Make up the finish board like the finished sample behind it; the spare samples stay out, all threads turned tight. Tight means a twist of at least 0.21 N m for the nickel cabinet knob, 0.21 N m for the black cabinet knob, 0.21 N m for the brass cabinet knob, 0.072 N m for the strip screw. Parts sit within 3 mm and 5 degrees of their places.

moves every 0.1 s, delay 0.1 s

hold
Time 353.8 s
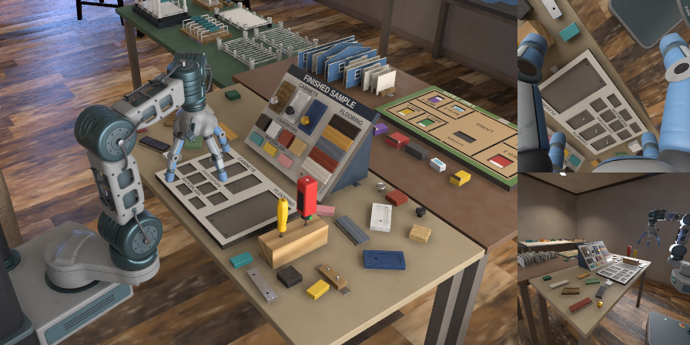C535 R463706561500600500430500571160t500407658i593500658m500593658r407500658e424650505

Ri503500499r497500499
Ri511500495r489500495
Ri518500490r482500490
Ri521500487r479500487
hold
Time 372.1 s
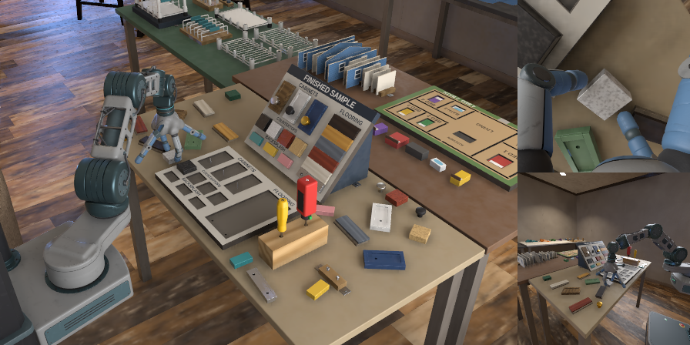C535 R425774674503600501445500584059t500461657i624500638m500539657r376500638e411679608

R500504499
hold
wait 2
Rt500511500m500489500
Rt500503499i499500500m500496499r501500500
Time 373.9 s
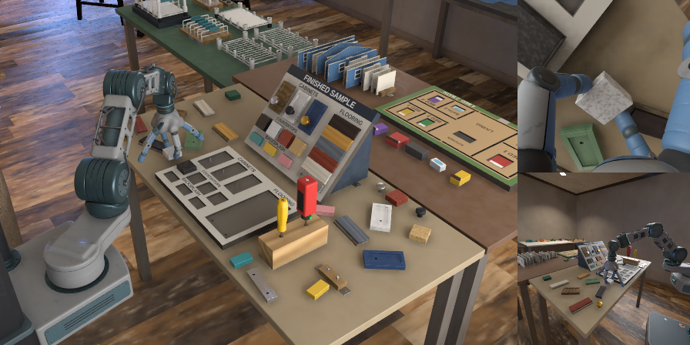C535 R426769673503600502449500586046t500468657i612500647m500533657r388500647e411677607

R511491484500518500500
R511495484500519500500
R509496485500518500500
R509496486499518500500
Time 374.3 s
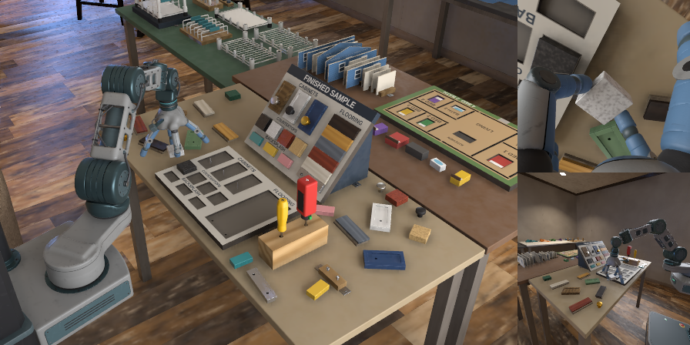C535 R430764667503600501471500596046t500468657i608500650m500533657r392500650e413671601

R509497487499518500500
R509498488500518500500
R508499487500518500500
R508499487500519500500
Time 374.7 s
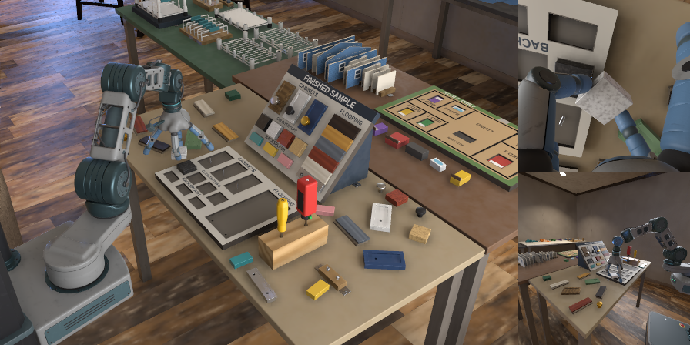C535 R434763661503600500498500600046t500468657i608500650m500533657r392500650e414668598

R508499488500519500500
R508499488500518500500
R508499488499518500500
R508499488499518500500
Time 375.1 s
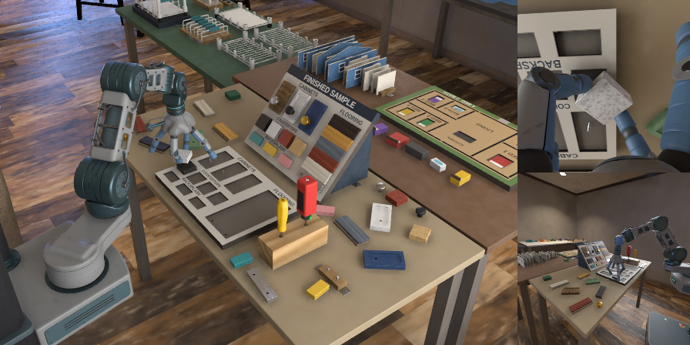C535 R438763656503600499526500597046t500468657i608500650m500533657r392500650e415666595

R508499487500518500500
R508499487500518500500
R509499486500518500500
R509500486500518500500
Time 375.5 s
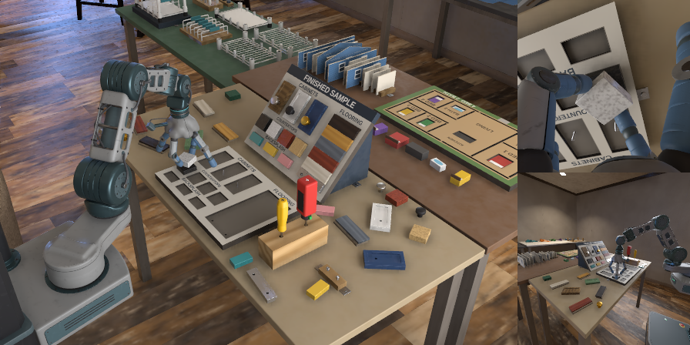C535 R441763650503600498551500586046t500468657i608500650m500533657r392500650e416664592

R510500485500518500500
R511500484500518500500
R511502483500517500500
R511505482500515500500
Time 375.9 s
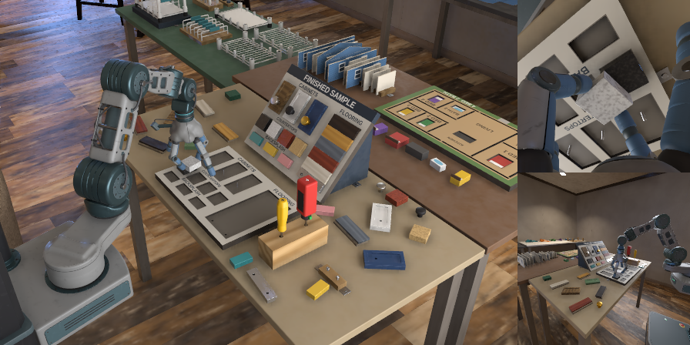C535 R446763644502600498572500569046t500468657i608500650m500533657r392500650e417662589

R509505486500511500500
R505503493
hold
hold
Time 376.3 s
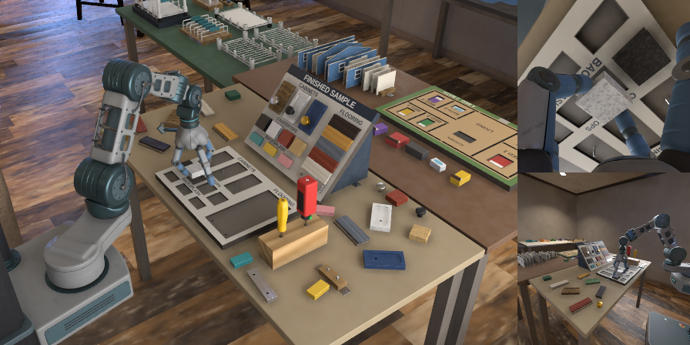C535 R449765638502600498583500556046t500468657i608500650m500533657r392500650e419661587

R500499500500500500500
R500503500500500503500
R501510499501501507500
R503513499501501508500
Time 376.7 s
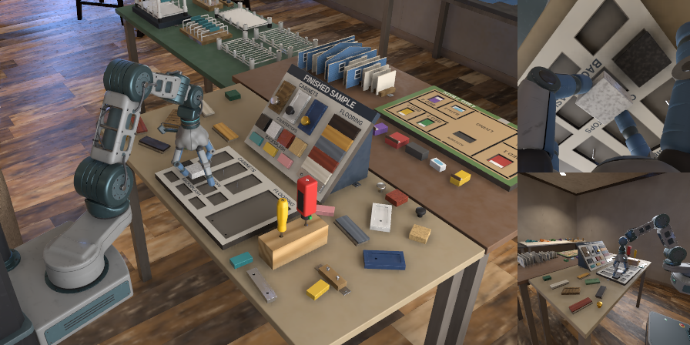C535 R449766638499600498583502556046t500468657i608500650m500533657r392500650e420662587

R502511499501500505500
R501506500
R502503499
R503502499500500498500
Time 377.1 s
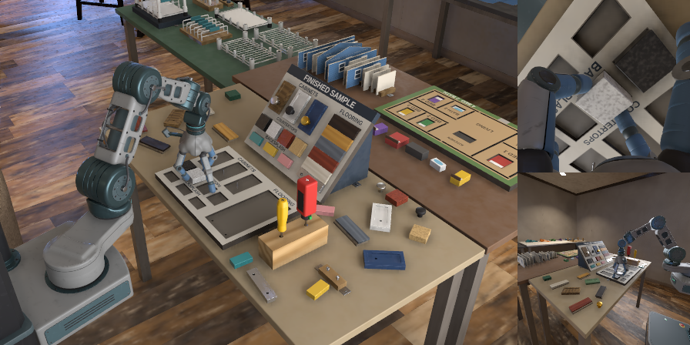C535 R450770638493600499583507556046t500468657i608500650m500533657r392500650e425664588

R500503500499500493500
R497503501499500491500
hold
hold
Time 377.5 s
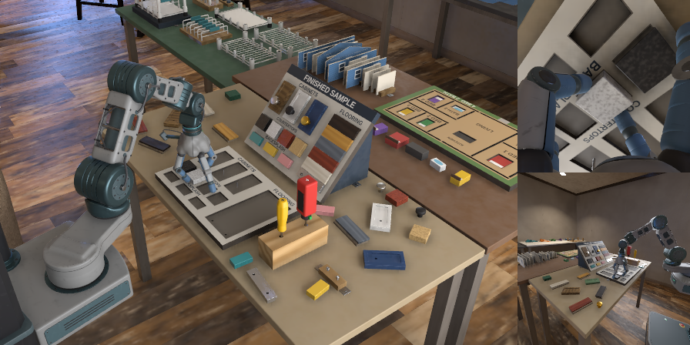C535 R450771638501600498583500556046t500468657i608500650m500533657r392500650e421663589

hold
Rt500502499m500497499
Rt500499500m500499500
Rt500498500m500502500
Rt500498500
Rm500502500
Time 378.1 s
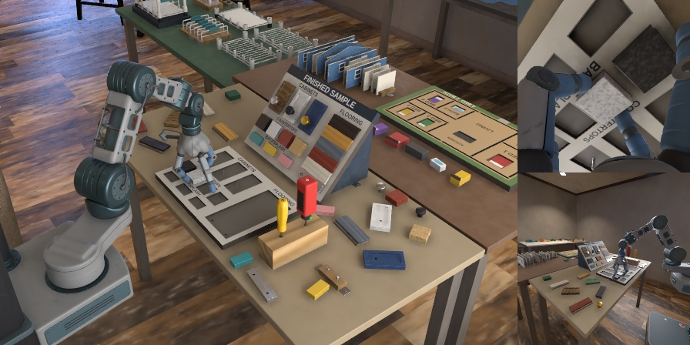C535 R450771638501600498583500556048t500467657i608500650m500533657r392500650e421663589

hold
Rt500499500
Rm500502500
R500497499t500498500
R500491499
R500484500i506500496r494500496e493495496
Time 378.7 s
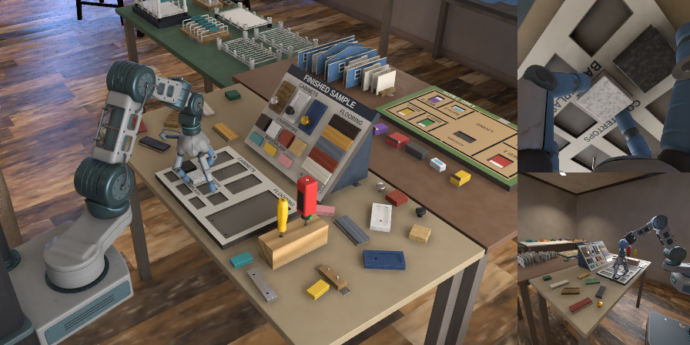C535 R450771638501600498583500556052t500465657i608500650m500536657r392500650e421663589

R501479501i511500492r489500492
R500482500i513500491m500500501r487500491
R501490500t500500501i510500492r490500492
Ri507500494r493500494
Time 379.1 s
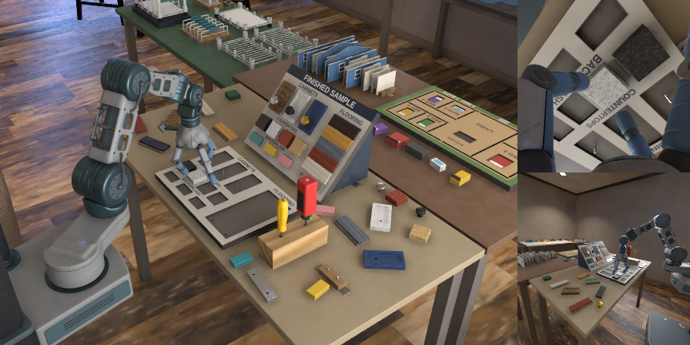C535 R450763638501600498583500556053t500464657i619500643m500536657r381500643e418661586

hold
hold
R504500483t500488500m500511500
R508501465t500476500m500523500r499500499
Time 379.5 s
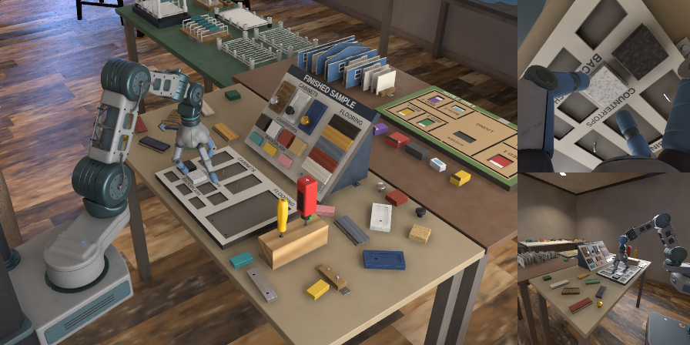C535 R450763638501600498583500556054t500464658i623500639m500537658r377500639e418661586

R513500450t500467500m500534500
R515501442t500465499m500539499
R516501438t500469499m500533499
R516501437500500500500t500480499m500522499
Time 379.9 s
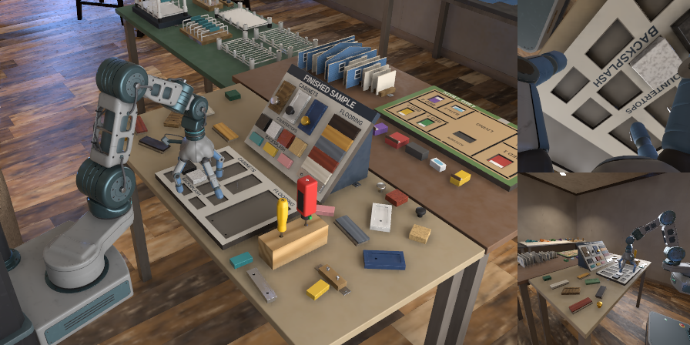C535 R456764616502600498583500556129t500425658i623500639m500573658r376500638e419655574

R515501437
R515501437500500501500t500497500
R516501437
R516501438
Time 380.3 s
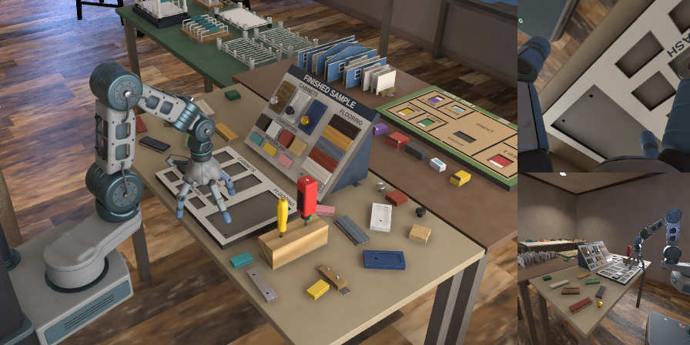C535 R462764589501600500583499556159t500411657i623500639m500589657r376500638e419651558

R516501438
R516501438
R516501437500500501500e502500481
R515501438e504500489
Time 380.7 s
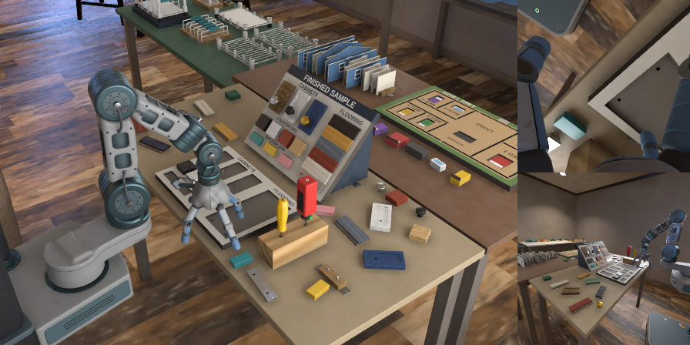C535 R470765562501600500583499556160t500410657i623500639m500589657r376500638e420650545

R515502438e509500491
R515503439e515500492
R513506449e519501494
R509508463e519502495
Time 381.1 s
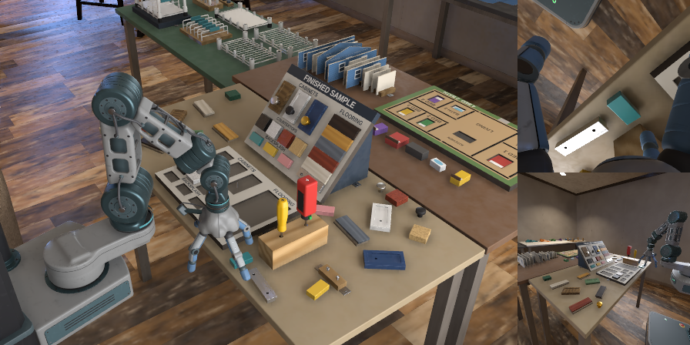C535 R476766536500600501583500556160t500410657i623500639m500589657r376500638e423650541

R505506481e512502497
R502503494e504501500
hold
hold
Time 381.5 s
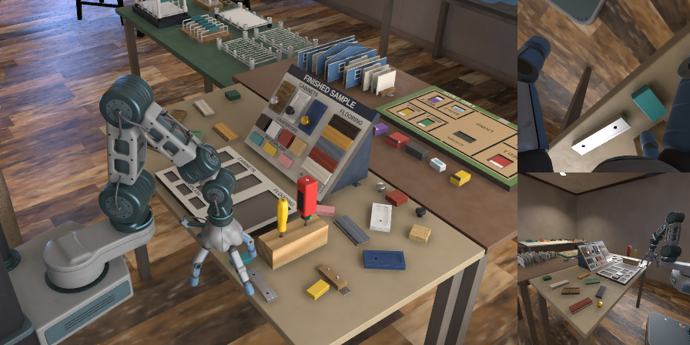C535 R478768529500600500583500556160t500410657i623500639m500589657r376500638e429651539

R500499500500500500500
hold
R500505500
R500515500
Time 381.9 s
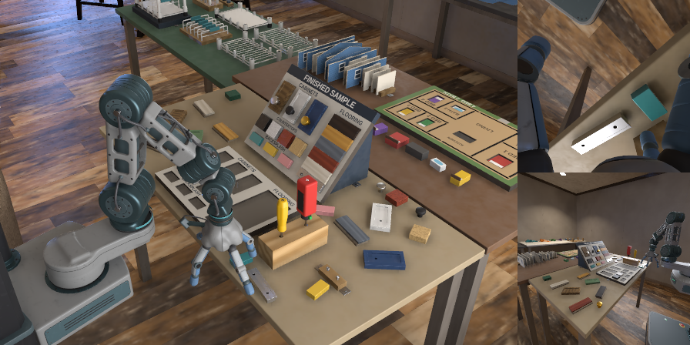C535 R478768529500600500583500556160t500410657i623500639m500589657r376500638e429651539

R499519500e517505502
R500518500e515506504
R498512503e509505504
R498506507e501502506
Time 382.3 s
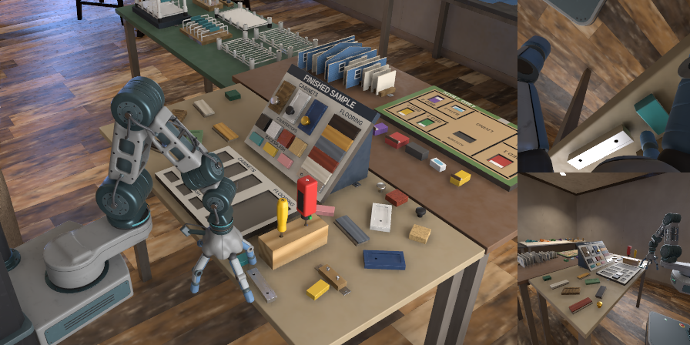C535 R478775529500600500583500556160t500410658i623500639m500589657r376500638e435652539

R498501511e497501508
R499500513e496501508
R500498509e495501507
R500494503
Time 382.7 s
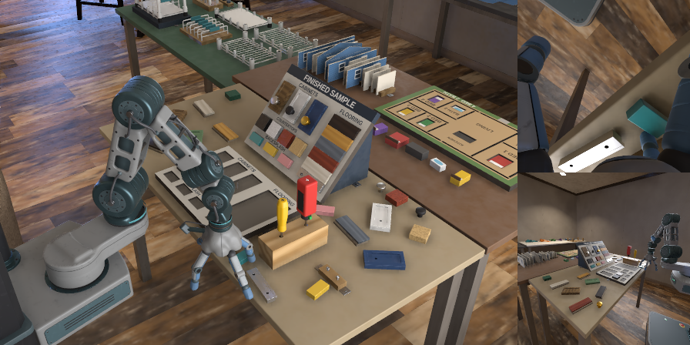C535 R477776534500600500583500556160t500410658i623500639m500589658r376500638e435653542

R498488504501499500500
R497481512501497501500
R500482524502494502500
R507490534504490503500
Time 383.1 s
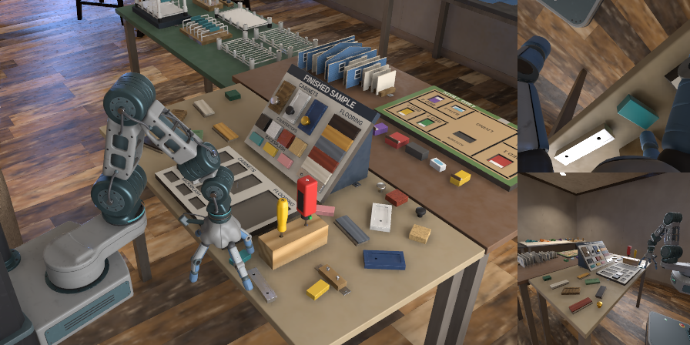C535 R476770537499600501581500559160t500410658i623500639m500589658r376500638e429652544

R520497530504489504500
R532500515504491503500
R530500504503494502500
R516500499
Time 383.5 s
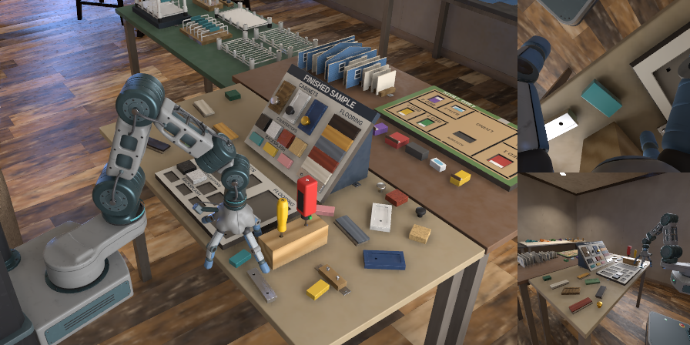C535 R485768547494600506572500569160t500410658i624500639m500589658r376500638e435654546

hold
hold
hold
R500498500t500512500m500488500
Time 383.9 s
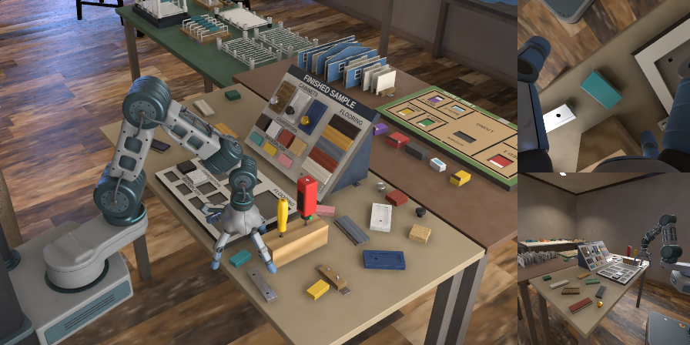C535 R488768547494600506571500570160t500410658i624500639m500589658r376500638e439655545

R500495500
R500492500t500511500m500489500
R500491500t500511500m500489500
R500490500t500511500m500489500e493499504
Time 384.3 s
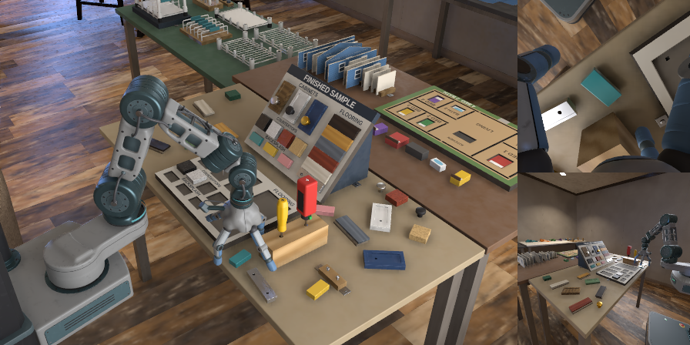C535 R488766547494600506571500570135t500423658i624500639m500577658r376500638e437654545

R500490500t500511500m500489500
R499498500t500511500m500489500
R500507499t500511500m500489500
R500511499t500511500m500489500
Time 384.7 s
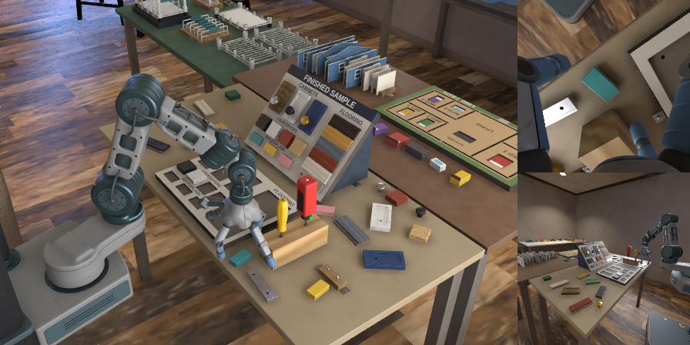C535 R487764547494600506571500570108t500437658i624500639m500564658r376500638e435654546

R500510500t500512500m500489500
R500508500t500512500m500489500
R500506500t500511500m500488500
Rt500506500m500494500
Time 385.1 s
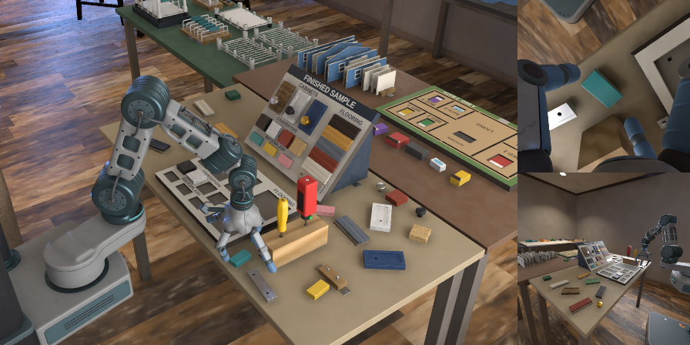C535 R488768547494600506571500570081t500452658i624500639m500552658r376500638e438655546

Rt500504500m500494500
R500500500t500503499m500496499
Rt500506498i499500501m500491498r502500502
R500501500t500500499i501500499m500498500r500500499
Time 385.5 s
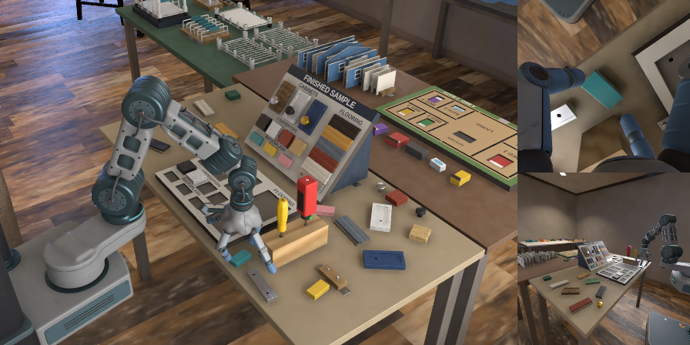C535 R488768547494600506571500570068t500458657i623500639m500545658r376500638e438655546

R500506500t500498500
R500511500t500497501i501500499r499500499
R500513500m500501500
R500513500
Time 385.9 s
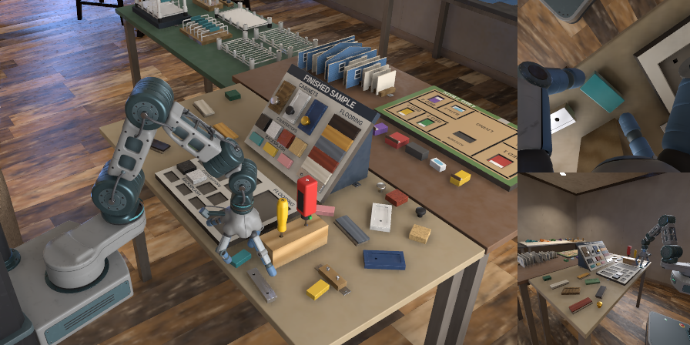C535 R488772547494600506571500570067t500457657i624500638m500543658r376500638e440656546

R500510500
R500507500
hold
hold
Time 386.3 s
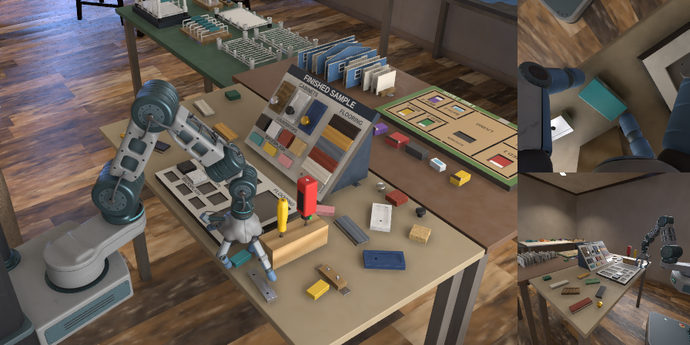C535 R487776547494600506571500570067t500457657i624500638m500543657r376500638e443657546

hold
Rt500511500m500489500
Rt500503499i498500501m500496499r501500501
Rt500503500i499500500m500496500r500500499
Rt500501500m500499500r501500500
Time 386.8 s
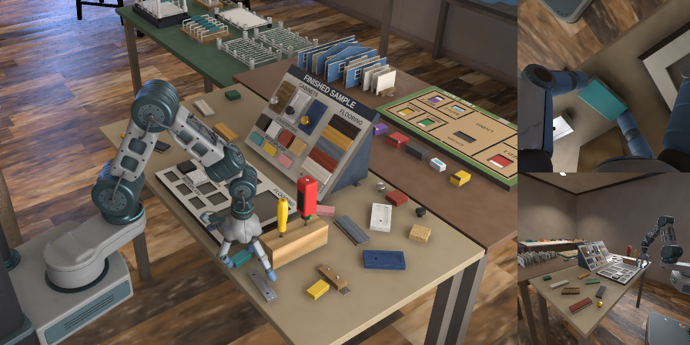C535 R488775547494600506571500570056t500463657i624500638m500538658r376500638e443657546

Rt500505500i498500502m500494499r503500503
Rt500505499r504500503
R500497500i497500503r504500504
R500491500t500504499i495500504m500494499r507500505
